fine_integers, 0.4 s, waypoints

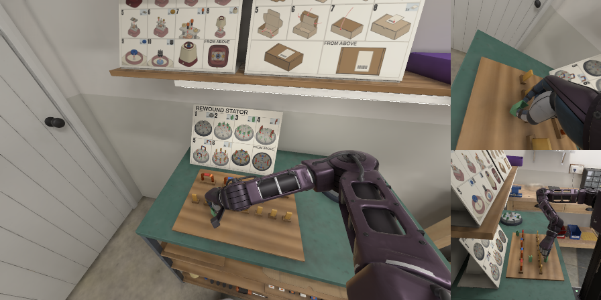R 422 -8 909, 0 0 -100, 81 59 0, 5, tips 13 28 104, 13 54 105, 5 37 60, -8 33 53, -18 33 48. Base. Head -7 39. Camera 136 -13 1418, 77 -10 -63, -13 -99 0
42225,-786,90945,-14230,-27980,13,475,1277,2776,10432,1287,5353,10493,493,3669,6020,-811,3349,5349,-1786,3258,4814,0,0,0,-1274,6867

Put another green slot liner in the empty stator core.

42285,-1866,96194,-14108,-28056,19,0,1375,3450,10280,1387,4753,10393,496,3669,5564,-810,3347,5073,-1773,3355,4532,-6,-8,-1,-1245,6887
